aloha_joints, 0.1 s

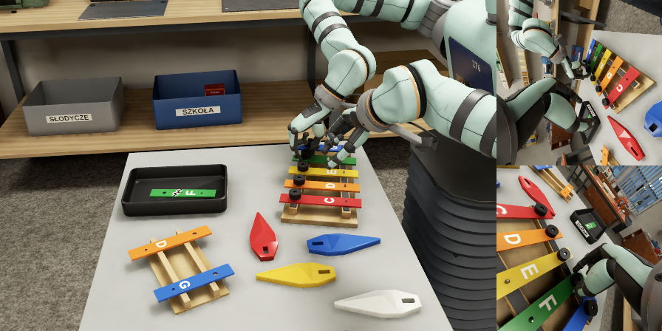R joints 118 38 -94 117 87 -91 134, 485 24 845, -2 0 -100, 100 8 -2, 11, tips -2 21 103, 15 52 105, 5 37 56. L joints 53 95 -22 130 119 -54 -37, 481 211 951, 57 -3 -82, 4 100 0, 23, tips 12 -15 104, 13 -64 105, 6 -37 62. Torso joints 129. Camera 669 954 1395, -6 -85 -52, -100 9 -4
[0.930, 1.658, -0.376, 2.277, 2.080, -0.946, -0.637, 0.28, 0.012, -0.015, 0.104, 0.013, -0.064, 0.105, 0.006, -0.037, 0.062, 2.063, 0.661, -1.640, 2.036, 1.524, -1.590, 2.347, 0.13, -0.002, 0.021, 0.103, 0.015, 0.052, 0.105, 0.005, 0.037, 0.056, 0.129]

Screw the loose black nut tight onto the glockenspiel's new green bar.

[0.934, 1.655, -0.378, 2.278, 2.077, -0.948, -0.633, 0.28, 0.013, -0.015, 0.104, 0.013, -0.064, 0.105, 0.006, -0.037, 0.061, 2.132, 0.587, -1.690, 1.989, 1.662, -1.699, 2.600, 0.00, 0.013, 0.026, 0.103, 0.014, 0.052, 0.104, 0.005, 0.037, 0.058, 0.129]
